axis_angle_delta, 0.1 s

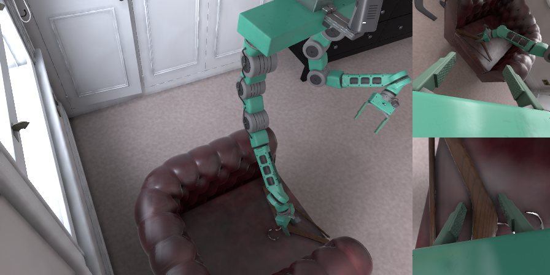R 477 -265 11, 46 19 -87, 39 -92 0, 69. L 374 172 451, 17 -76 -62, -84 -44 30, 104. Base. Camera 739 -1055 1661, -47 37 -80, 57 82 4

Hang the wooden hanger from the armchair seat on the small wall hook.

right position: 0.0 0.0 -0.2; rotation: -0.35 0.94 0.04 0.1; gripper: 5.9
left position: 0.0 0.0 0.0
base: 0.0 0.0 0.0
